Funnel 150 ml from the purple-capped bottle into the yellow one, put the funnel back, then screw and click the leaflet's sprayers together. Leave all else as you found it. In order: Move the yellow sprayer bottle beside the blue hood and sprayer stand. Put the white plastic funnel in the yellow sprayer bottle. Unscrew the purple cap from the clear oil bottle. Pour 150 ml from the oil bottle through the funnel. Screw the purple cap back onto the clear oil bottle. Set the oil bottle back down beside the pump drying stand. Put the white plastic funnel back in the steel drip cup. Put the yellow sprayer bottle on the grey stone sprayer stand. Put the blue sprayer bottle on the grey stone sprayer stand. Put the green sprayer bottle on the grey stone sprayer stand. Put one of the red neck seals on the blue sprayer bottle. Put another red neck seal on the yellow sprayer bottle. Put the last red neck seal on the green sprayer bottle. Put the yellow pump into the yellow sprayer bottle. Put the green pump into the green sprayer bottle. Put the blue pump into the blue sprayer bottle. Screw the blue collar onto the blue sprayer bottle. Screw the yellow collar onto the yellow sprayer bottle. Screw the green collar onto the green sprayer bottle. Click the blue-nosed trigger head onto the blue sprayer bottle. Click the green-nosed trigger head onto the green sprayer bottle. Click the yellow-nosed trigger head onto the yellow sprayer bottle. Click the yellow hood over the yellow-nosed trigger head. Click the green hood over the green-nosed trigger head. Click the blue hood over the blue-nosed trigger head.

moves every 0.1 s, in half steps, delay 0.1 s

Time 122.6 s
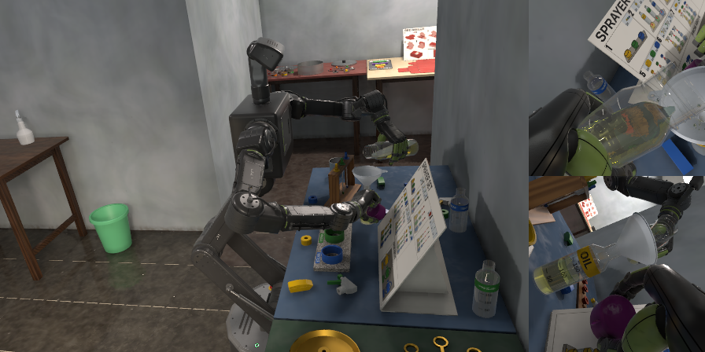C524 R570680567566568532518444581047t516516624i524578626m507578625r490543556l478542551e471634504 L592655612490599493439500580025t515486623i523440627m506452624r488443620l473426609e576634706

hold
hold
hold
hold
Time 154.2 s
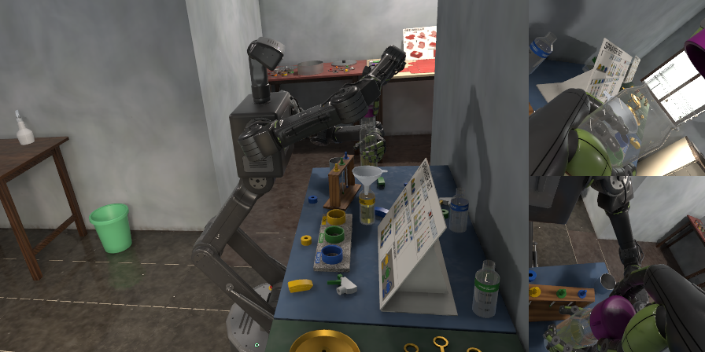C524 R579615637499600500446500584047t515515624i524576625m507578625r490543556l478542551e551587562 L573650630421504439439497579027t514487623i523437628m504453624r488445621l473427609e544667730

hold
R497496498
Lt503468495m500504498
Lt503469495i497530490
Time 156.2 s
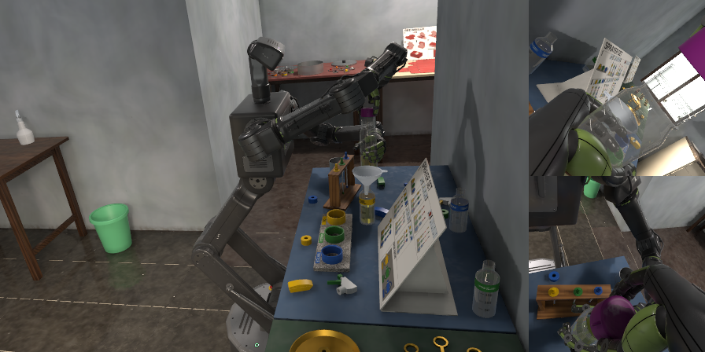C524 R580618640491597477446515583047t515515624i524576625m507578625r490543556l478542551e552584578 L573650630421504439439497579025t514486623i521440627m503453624r487445621l472427609e544667730

R493498488
R492498487503500499500
R492500487512500496500
R493504488523500491500 Lt503466493i499529489l500501500
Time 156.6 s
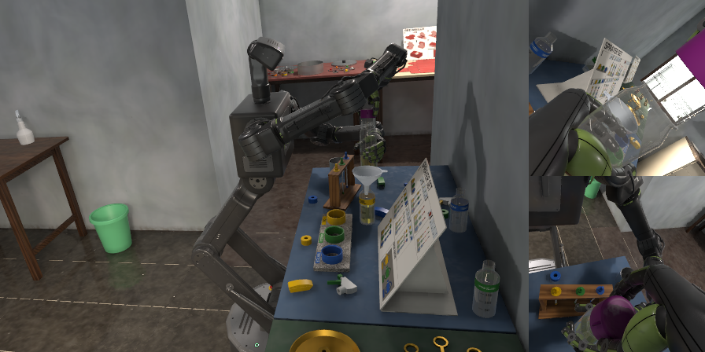C524 R579618638492597479446514583047t515515624i524576625m507578625r490543556l478542551e552584575 L573650630421504439439497579026t514487623i520439627m503453624r487446620l472428609e544667730

R493506488530500489500e495514433
R492508490530500489500
R495506497520500492500
R499506502
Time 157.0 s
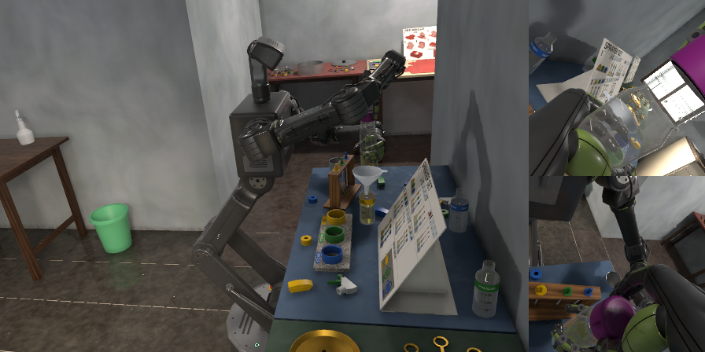C524 R579620637499600498446501584047t515515624i524576625m507578625r490543556l478542551e551587562 L573650630421504439439497579025t514487623i523440627m503453624r487445621l472427609e544667730

R499508504
R499510502
R497510498
R498508496
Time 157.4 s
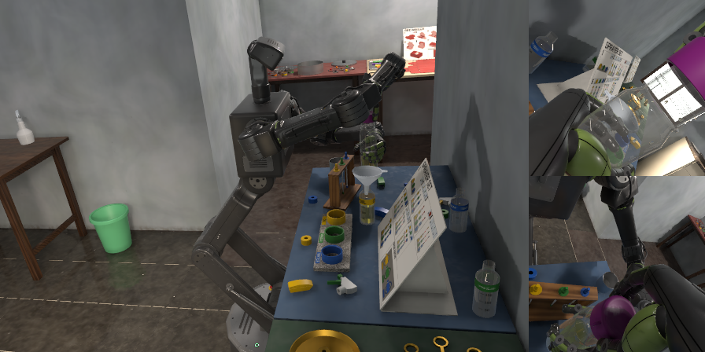C524 R579622638499600500446499584047t515515624i524576625m507577625r490543556l478542551e551589560 L573650630421504439439497579025t512486623i523440627m503453624r487445621l472427609e544667730

R497498498500500500500 L497498498500500500500
R497498498 Lt506467494m502506497l499502500
hold
hold
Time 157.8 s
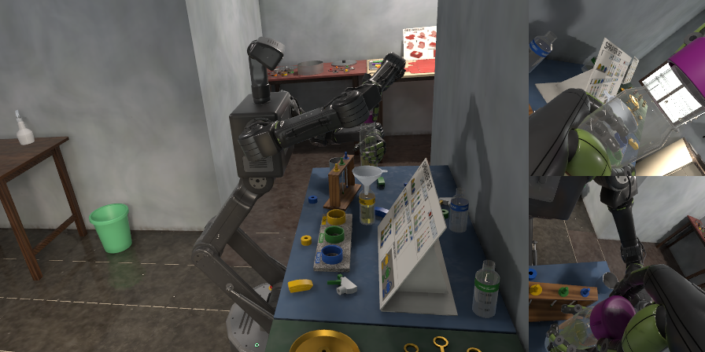C524 R579622638499600501446499584047t515515624i524576625m507578625r490543556l478542551e551589560 L573650630421503439439498579026t513487623i523440627m505453624r487445621l472427609e543668730

Lm500504498l499502500
hold
R497498498498502499500 Lt505463492i496530488m499504498
R497498498498520499500
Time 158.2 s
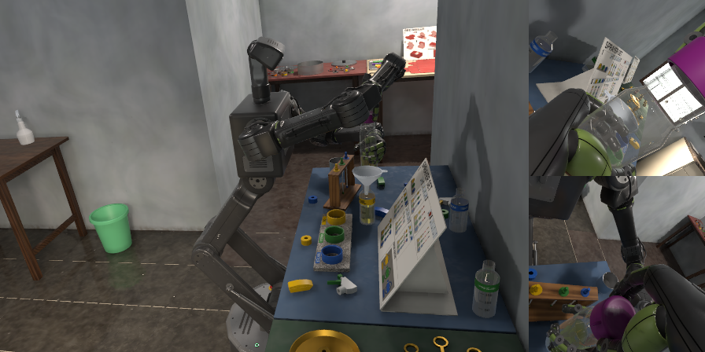C524 R579622638499600500446499584047t515515624i524576625m507578625r490543556l478542551e551589560 L573650630421503439439497579026t514487623i523440627m505453624r487445621l472427609e543667730

R498498499500544500500 Lm500505498l499502500
R498498496501572498500t506543486i497479495e468470444 Lm500506497
R497498498501594498500 Ll500502500
R496498499501602498500e441430455
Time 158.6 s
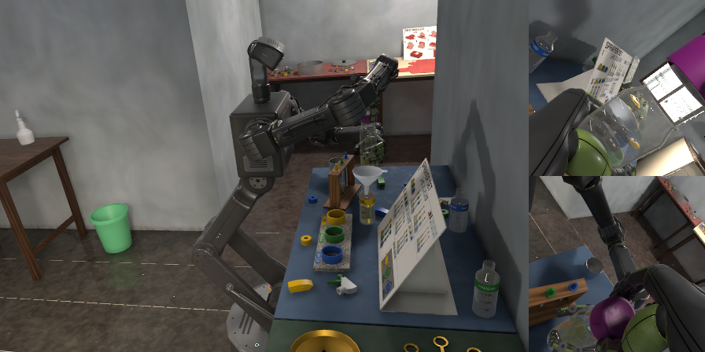C524 R579622637500600499484501599047t516515624i524577625m507577625r490543556l478542551e547586553 L573650630421503439439497579025t514487623i522440627m504453624r487445621l472428609e543667730

R497498501503600499500 Lt504465493i497529489
R498498503503598499500e429396512
R498498503502598501500 Lt504466493i497529489
R496498502502596501500 Lt504467494m502506497
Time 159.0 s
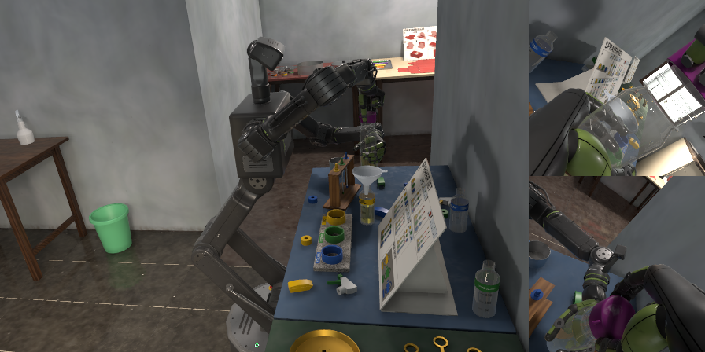C524 R580622637500600500556501583047t517515624i523577625m506577625r490543556l478542551e534567548 L573650630421503439439498579026t514487623i523439627m503453624r487445621l472428609e543667730

R497500501500596500500e415398606 Li496529489
R497498498500600500500e426420619 Lt504468494m501505497
R496498499500602500500t503543486e464460599 Lt504467494m500504498
R498500499500604500500e506494577 Lt504465493i496530488
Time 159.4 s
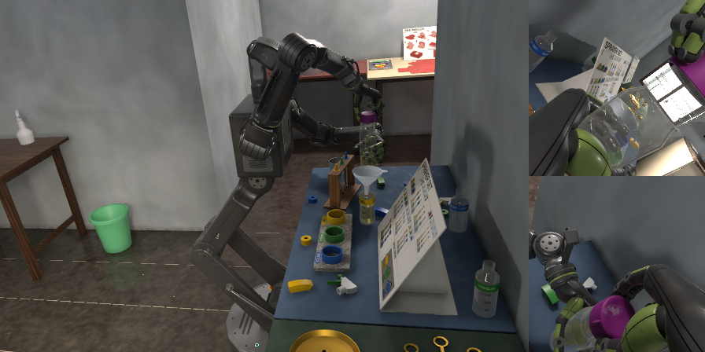C524 R579622637499600500597501524047t517515624i523577625m506577625r490543556l478542551e517546568 L573650630421503439439498579026t514487623i524439627m504453624r487445621l472428609e543667730

R501502496500604500500e536518564
R499502497502608501500e557534558 Lm501505497
R497500498502608501500e571548556
R494500498499600502500e573558550 Lt504463492m501506497
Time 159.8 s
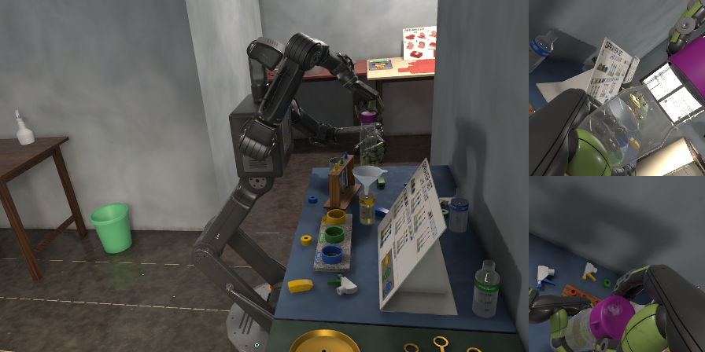C524 R580622637500600501585500448047t516515624i523577625m506577625r490543556l478542551e522548582 L573650630421503439439497579025t514487623i520440627m504453623r487445621l472428609e544667730

R494502498499576502500e559554538 Lt504462491i499530488m500504498
R494502498501552503500t502543486e542542524 Lt505461491i499531488r500502499l500502500
R494500498501526503500
Lm500505498
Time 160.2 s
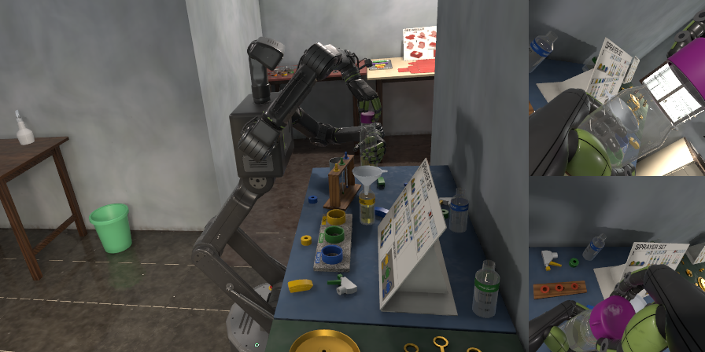C524 R580622637501600500550499413047t515515624i523577625m506577625r490543556l478542551e533558590 L573650630421503439439497579026t514487623i521438627m504453623r487446620l471428609e544667730

R494500498
Lt504463492i498533487l501502500
Rt502527494i499487498m500488497 Lt504464493i498532488m501505498r500501500
Rt500505500i500498500m500498500 Lt504465493i498531488
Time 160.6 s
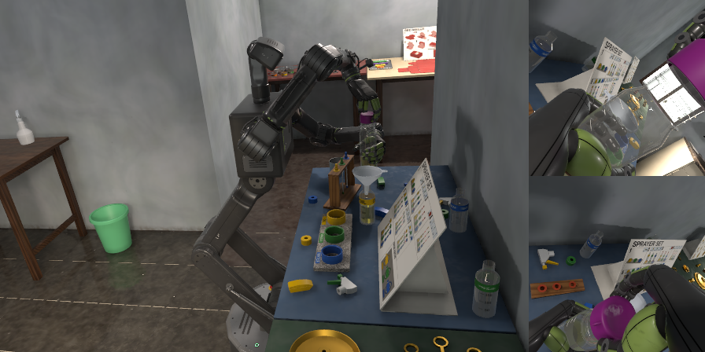C524 R580622637500600500549500413047t515515624i523577625m506577625r490543556l478542551e534559591 L573650630421503439439498579026t513487623i522438627m504453624r487446620l472428609e543667730

Rt500498500i500502500m500502500
Rt500497500i499504500m500504500 Lt504466493m500504498l500501500
Rt500492499i499508500m500507500r500499502l500499501 Lt505465493
Rt500482499i500518500m500519500r500497503l500500503 Lt505464493
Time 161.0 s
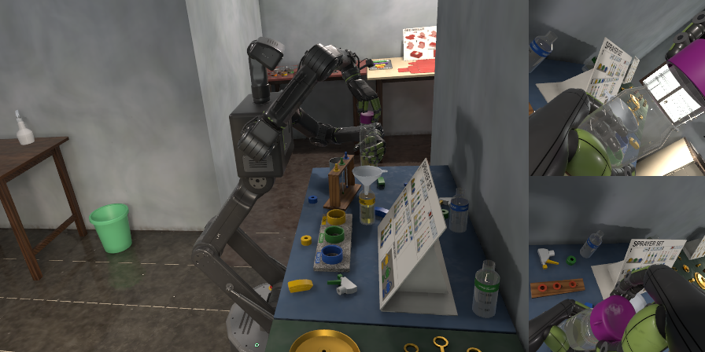C524 R580622637500600500549500413054t515511624i523580625m506581625r490543556l478542551e534559591 L573650630421503439439498579025t513487623i522440627m505453624r487445621l472428609e543667730

Rt500487500i500514500m500514500r500498506l500499504 Li497530489r501502499
Rt500494500i501507499m500507499r500499504l501497504
Rm500499500l501498505
Rt500502500i500499500r500501504 Lt504465493i497533487r500501500
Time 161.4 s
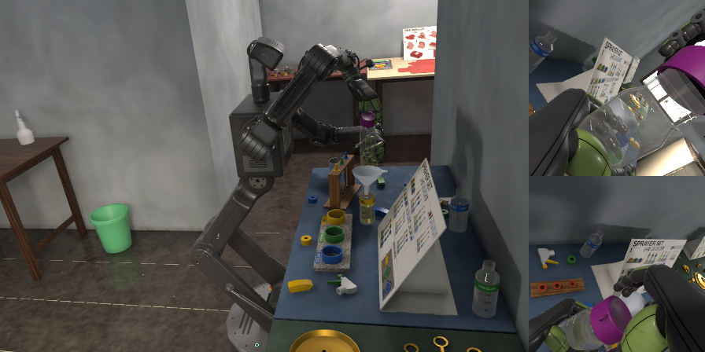C524 R580622637500600500549500413082t515498624i524595625m507595625r490540561l478539556e534559591 L573650630421503439439497579028t514487623i522435628m505453624r488445620l472428609e544667730

R497498498500492500500r500500504e510508490 Lt504467494i497533488
R497498498500470500500r500500503l500500502e525520464
R498498496500444500500r500500502e541538433 Lt504466494i498530489r500502499
R499498497501416498500e536540413
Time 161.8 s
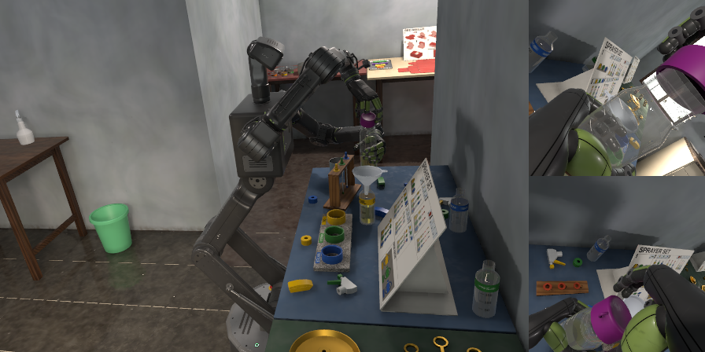C524 R579622637499600499562500422080t515499624i523594625m507594626r490540565l479539559e537561587 L573650630421503439439497579026t514487623i520438627m505453624r488445621l472428609e544667730

R499498497501396498500
R497498501501390498500
R494496501500388500500
R496498499500388500500e505552404 Lt504467494i496532488m500503498r500501500
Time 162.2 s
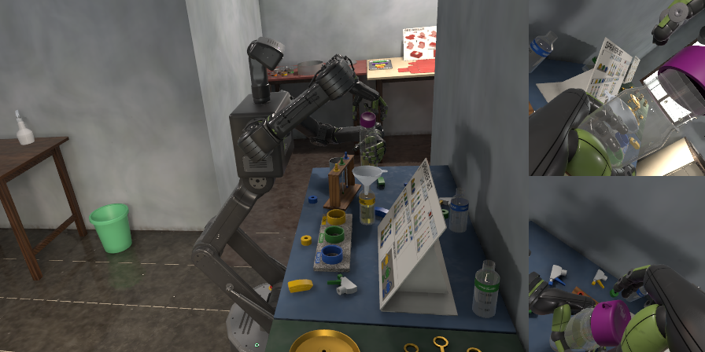C524 R580622637499600500599501487080t515499624i523594625m507594626r490540566l478539560e542569566 L573650630421503439439497579028t514487623i523436628m505453624r487446620l472428609e544667730

R498498499501388498500
R498500499501392498500
R498500499500398500500
R497498501500402500500e515564474 Lt504465493i496531488m500504499r500502499
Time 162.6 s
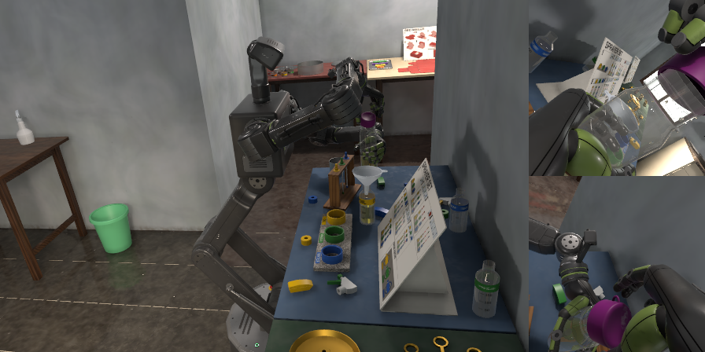C524 R579622637500600499577501563080t515499624i523594625m507594626r490540566l478539560e543582548 L573650630421503439439497579026t514487623i523439627m504453624r487445621l472428609e543667730

R496498499502404501500e518554495
R496498499500400500500
R496500499500396500500
R496500499500392500500 L498496499t505466494m501505497r500501500
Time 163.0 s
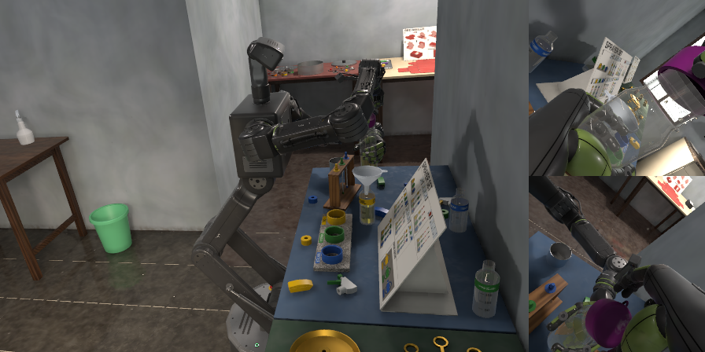C524 R579622638500600499515501599080t515499624i523594625m507594626r490540566l478539560e548595547 L573650630421503439439497579027t513487623i523438627m504452625r487445620l472428609e543667730

R496500499500388500500e535530580
R496498499500388500500 Lt504467494i496530488
R494498501500386500500e518480605 Lm500503499
R493500500498400499500e506454594 Lt504465493i496531488
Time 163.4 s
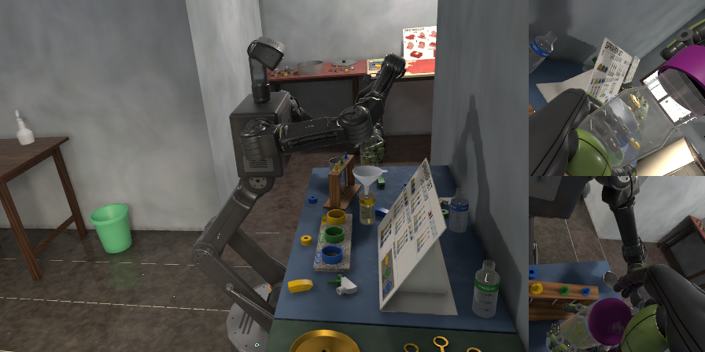C524 R579622638499600501437499578080t515499624i523594625m507594626r490540566l478539560e555602563 L573650630421503439439497579026t514487623i523440627m505453624r487445621l472428609e543667730

R494496498499424497500e496448573 Lt505463492i496530488m500504498r500503499
R496496495498454499500e493464549
R498498496498480499500
Lt504464493
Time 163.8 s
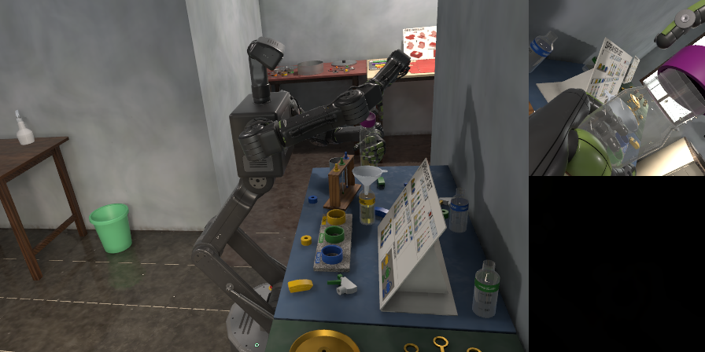C524 R579622638499600500408499539080t515499624i523594625m507594626r490540566l478539560e555593578 L573650630421503439439497579026t514487623i522439627m505453624r487445621l472428609e543667730

hold
Rt500503500i500498500
Rt500514500i500487500m500488499
hold
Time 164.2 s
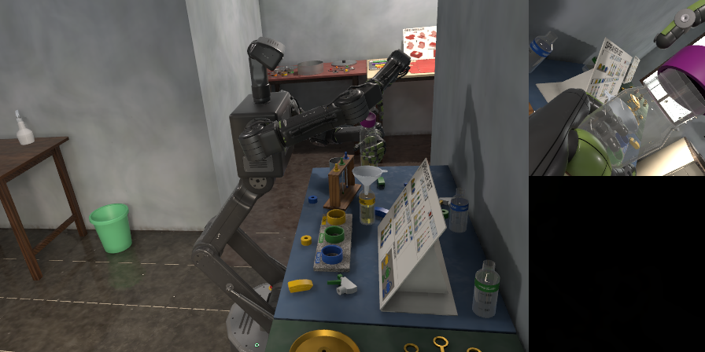C524 R579622638500600500408500538077t515501624i523592625m507594626r490540566l478539560e555593579 L573650630421503439439497579026t514487623i522439627m505453624r487445621l472428609e544667730

Rt500513500i500488500m500488500
Rt500506500i500488500m500488500
Rt500498500i500488500m500488500
Ri500501500
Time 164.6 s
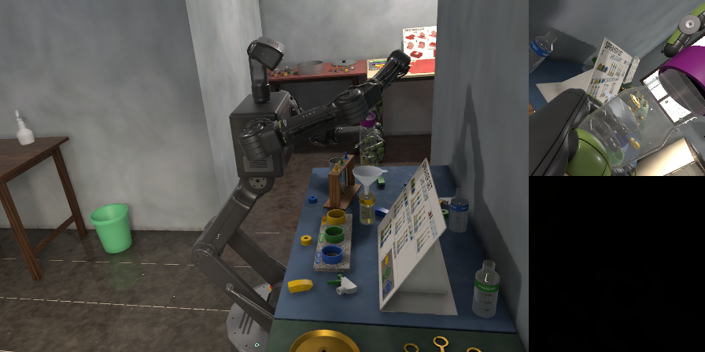C524 R579622638500600500408500539051t515511624i524578626m507577625r490540566l478539560e555593579 L573650630421503439439498579026t514487623i522439627m505453624r487445621l472428609e543667730

Rt502519498i499496499m500497499r500500499l501500499
Rt503537493i499489498m499492497r500500497l501500497
Rt504545487i498481495m499485494
Rt503540488i498479495m499482493r500500497l501500497
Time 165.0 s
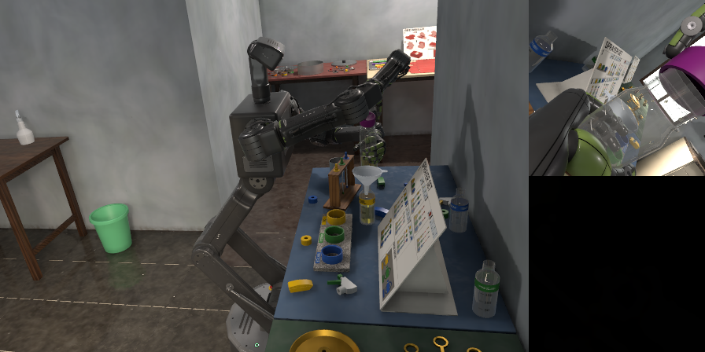C524 R579622638500600500408500539048t515514624i524578626m506577626r490540564l479539558e555593579 L573650630421503439439497579026t513487623i522439627m505453624r487445621l472428609e544667730

Rt503541487i498475494m500478492r500500497l501500497
hold
Rt504541487r500500497l500500498
Rr500500497l500500498
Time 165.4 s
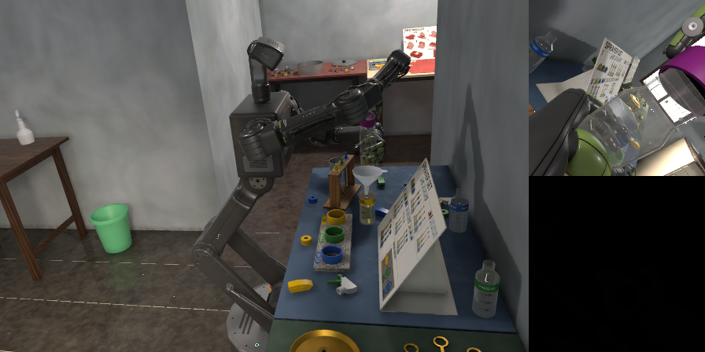C524 R579622638500600500408500539048t514514624i524577625m507577625r490540561l480539555e555593579 L573650630421503439439498579026t513487623i522439627m505453624r487445621l472428609e543667730

hold
Rr499501498l500501498
R497498498
hold
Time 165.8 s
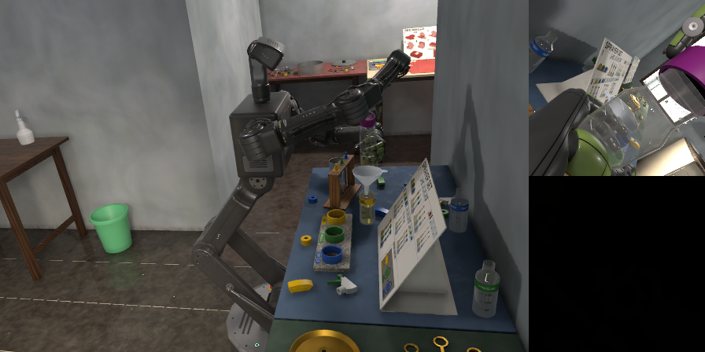C524 R579622638500600500408500539048t514514624i524577625m507577625r490541558l479540552e555593579 L573650630421503439439498579026t513487623i522439627m505453624r487445621l472428609e543667730

R497498498500514500500t505542487r500501499l500501499e497492486 Lt505464493m500503499
R497498498500534500500
R497498498501560498500e491492436
R497500498501584498500t507542487r500501499l500501499
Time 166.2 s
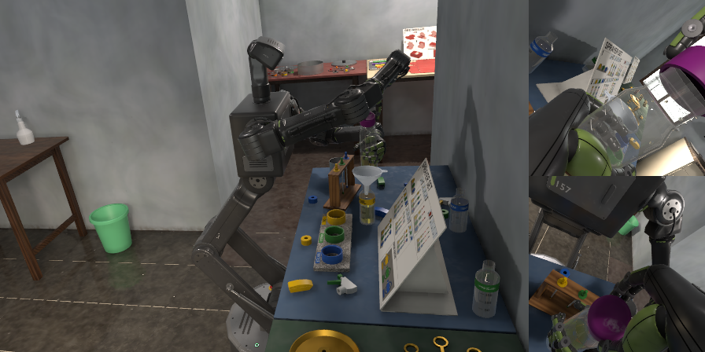C524 R579622638500600499416500554048t513514624i524577625m507577625r490542557l478541551e555592575 L573650630421503439439498579026t514487623i522439627m505453624r487445621l472428609e543667730

R498498499502598501500e474482404
R498498499502602501500
R498498499503602499500e455458421 Lt505465493m500504498
R500500500501602498500
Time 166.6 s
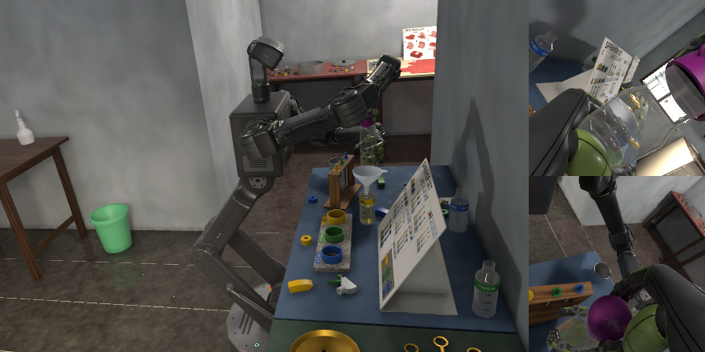C524 R579622638499600499472501596048t513514624i525577625m508577625r490542556l478542551e549588556 L573650630421503439439497579026t514487623i522439627m505452624r487445621l472428609e544667730

R499498502501600498500e441426462
R497498501501598498500
R497498501503598499500e427394518 Lt504466493
R497498501503598499500t509542486r500501500
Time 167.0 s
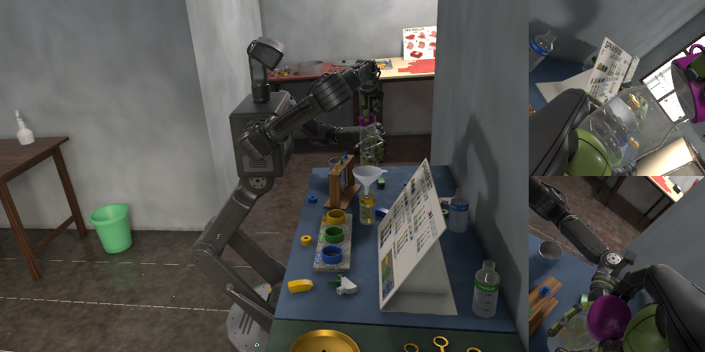C524 R579623638499600499544501590047t511515624i525577625m508577625r490542556l478542551e537572548 L573650630421503439439497579026t514487623i522439627m505453624r487446621l472428609e544667730

R497498501501598498500e414386587
R497496501501598498500
R499498502502598501500t511542487m498479493e447442602
R498500499502600501500e491480581
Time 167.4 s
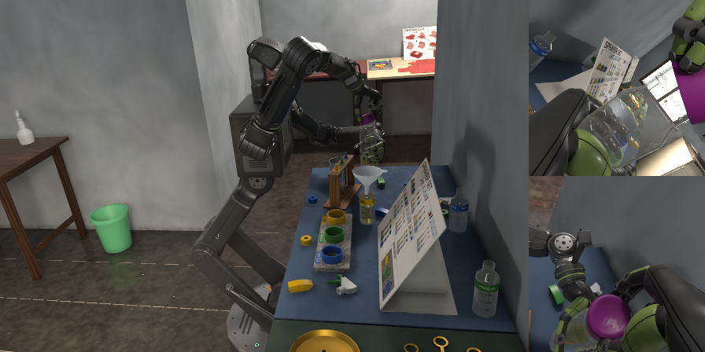C524 R579623638500600500593500538047t515514624i525577626m507576625r490543556l478542551e519549564 L573650630421503439439498579026t514487623i522439627m505453624r487446621l472428609e544667730

R499500497500604500500e525506566
R499500497500604500500e547524559
R498500499500602500500e564542556
R496500499500602500500e572556554
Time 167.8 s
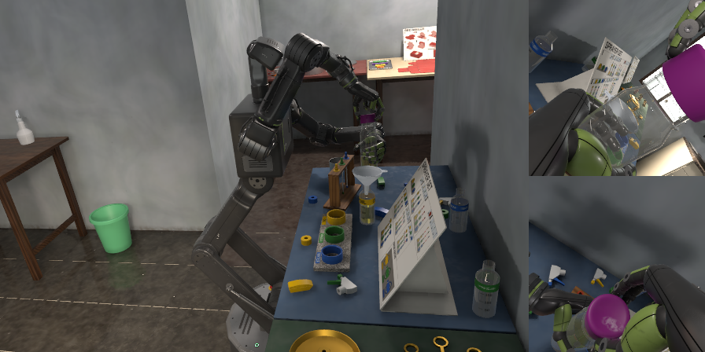C524 R580623637500600500593500464047t518514624i524577626m505575625r490543556l478542551e522548578 L573650630421503439439497579026t514487623i522439627m505453624r487446621l472428609e544667730

R496500499501596503500t502543486m500482493e571562549 Lt503466494r501503499l501501500
R495500497501576503500e559558538
R495500497499550502500e541544526
R495500497499526502500
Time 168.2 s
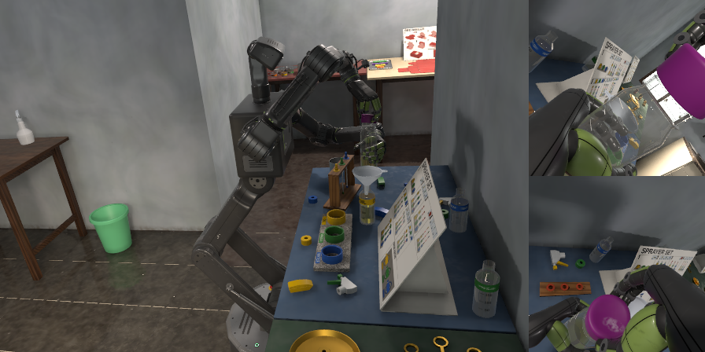C524 R580623638501600500555500417047t516514624i524577626m505575625r490543556l478542551e535559588 L573650630421503439439497579027t515487623i522439627m505453624r487446621l472428609e544667730

hold
R495500497
hold
Rt504527494i498485497m500488496
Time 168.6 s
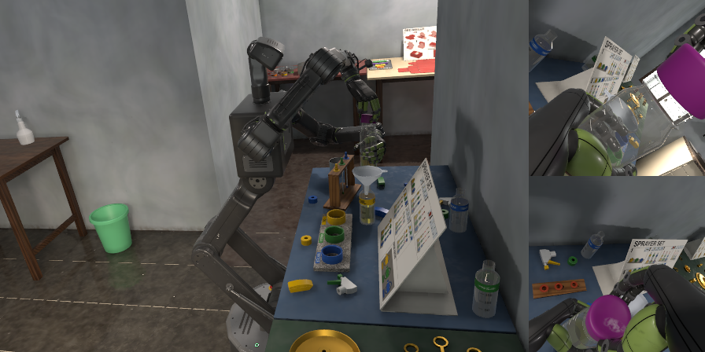C524 R579623638501600500549499413047t514514624i524577626m506575625r490543556l478542551e537562589 L573650630421503439439497579027t515487623i522439627m505453624r488446621l472428609e544667730

Rt501505500i500497500m500498500
Rt500498500i500502500m500502500 Lt502466494
Rt500497500i500504500m500504500
Rt501494500i500508500m500509500r500499501l500499501
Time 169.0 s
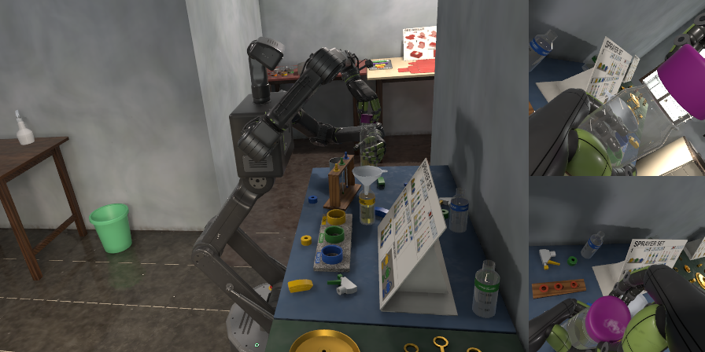C524 R580623637501600500549500413051t514511624i525578626m506576625r490543556l478542551e537562589 L573650630421503439439497579027t514487623i522439627m505453624r488446621l472428609e544667730

Rt501484499i500518500m500518500r500500503
Rt502485499i499513500r500499504l500499504
Rt501493500m501509500r500497504l501497505
Rt500501501r500498506l501498506
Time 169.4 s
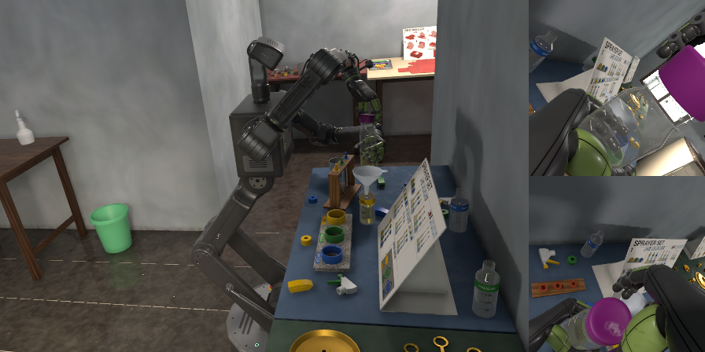C524 R580623637500600500549500413083t515496624i524594626m506594625r490542559l478541553e537562589 L573650630421503439439497579027t514487623i522439627m505453624r488446621l472428609e544667730

hold
R497498498500492500500t500503500l500501503e507506493
R497498498500470500500r500500502l500500502e516514470
R497498498500444500500
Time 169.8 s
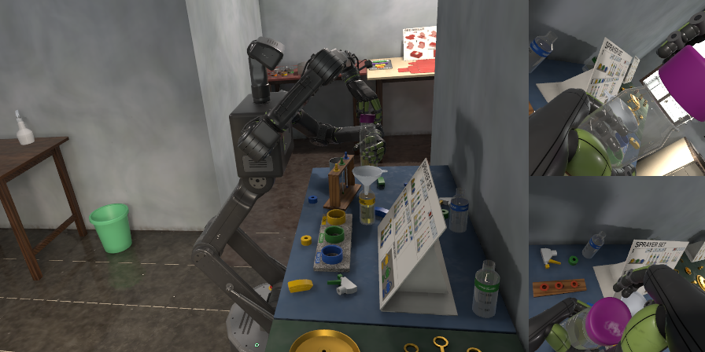C524 R579623638500600500554500416080t515499625i524594626m507594626r490540564l478539559e538563589 L573650630421503439439497579027t514487623i522439627m505453624r488446621l472428609e544667730

R498498499500416500500
R497496501501396498500
R496496499501390498500
R497498498501390498500e505538397
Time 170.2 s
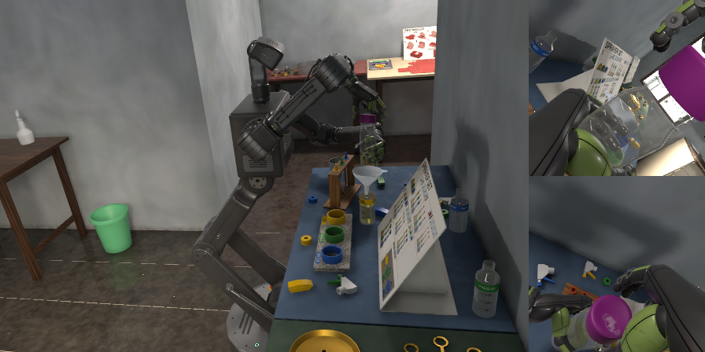C524 R579623638500600500594500467080t515500624i524594626m507594626r490540566l478539560e540565573 L573650630421503439439497579027t514487623i522439627m505453624r488446621l472428609e544667730

R498498499500390500500
R497498501500390500500
R497498501501394498500e513572429
R497500498501398498500
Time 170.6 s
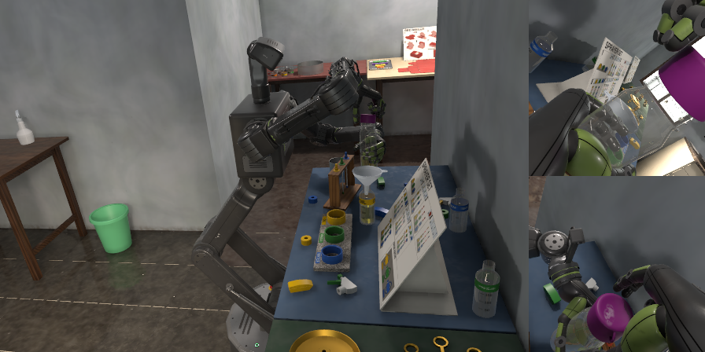C524 R579623638499600499589501546080t515500624i524594626m507594626r490540566l478539560e542576553 L573650630421503439439497579027t513487623i522439627m505453624r488446621l472428609e544667730

R497500498500402500500e526586472
R497500501502404501500e542608499
R498500499502416501500e539598517
R497500498500434500500
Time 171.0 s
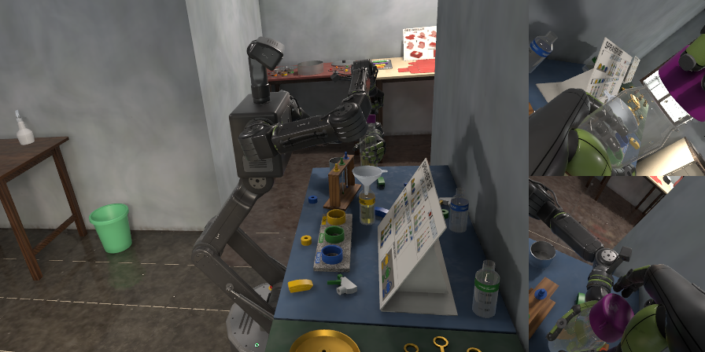C524 R579623639499600500536500593080t515499624i524594626m507594626r490540566l478539560e547594546 L573650630421503439439497579027t514487623i522439627m505453624r488446621l472428609e543667730

R496498499500460500500
Lt504466494i496532487m500505498l499500501
hold
hold
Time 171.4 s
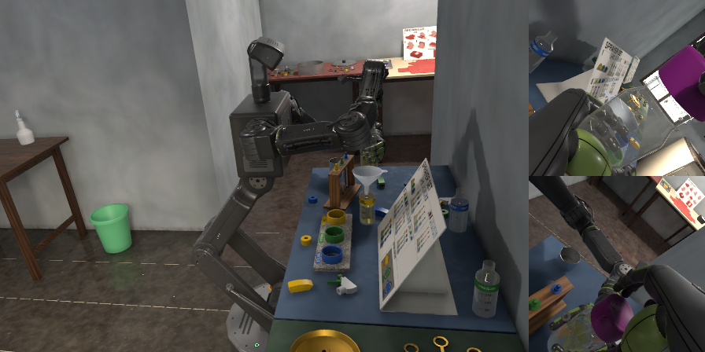C524 R579623639499600500512500599080t515499624i524594626m507594626r490540566l478539560e551602550 L573650630421503439439497579026t514487623i523439627m504453624r488446621l472427610e543667730

hold
R497498498501500498500
R498500499t500510500i500492500m500491500 Lt504467494m500505497r500502499l501501500
R502504501t500513500i500489500m500488500
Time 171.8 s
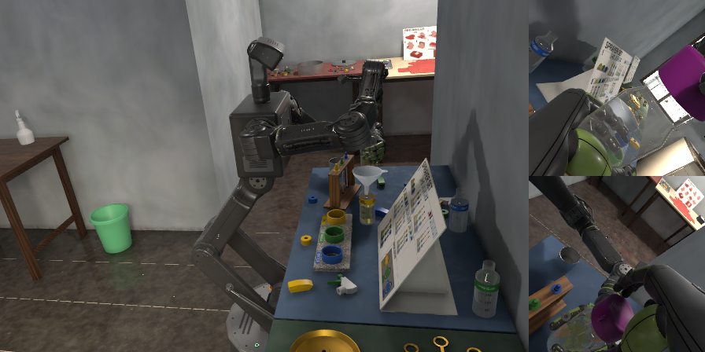C524 R579623639500600501512499599079t515500624i524594626m507594626r490540566l478539560e551602549 L573650630421503439439497579026t514487623i523439627m504453625r488446621l472426610e543667730

R502506504t500512500i500490500m500488500
Rt500511500i500490500m500488500
Rt500501500i500489500m500488500
R497498498t500498500i500488500m500487500 Lt504466494i496532487m501506497l500500499
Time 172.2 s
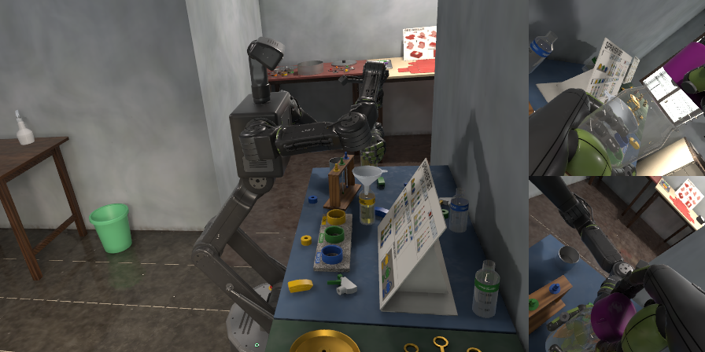C524 R579624639500600501512499599052t515512624i524580626m507579626r490540566l478539560e551603550 L573650630421503439439498579026t514487623i523440627m504453624r487446620l472426610e543667730

Rt500504500i500499500m500498499
Rt501525497i499496499m499495497r500500498l501501498 Ll500501500
Rt503541491i499490497m499489495r500500497
Rt504544487i498482495m499482493l501500497 Lt504467494i497532487m501504498r500501500l500502500
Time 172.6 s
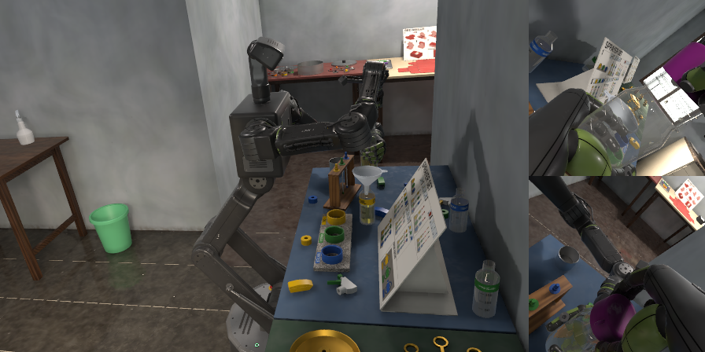C524 R579624639500600501512499599050t515513624i524578626m506577625r490540565l479539559e551603550 L573650630421503439439497579026t514487623i522439627m504453624r487446620l472426609e544667730

R497498501500508500500t504540488i498480495m500480493r500500497l500500497
R496498499500530500500t504542487i498477495m500477493r500500497
R496498499500548500500i498478495r500500497l500500498 Lt504465493i497532487m500503499r500502499l500502500
R496496499500560500500m499478493r500500497l501501498 Lt505463493r500503499
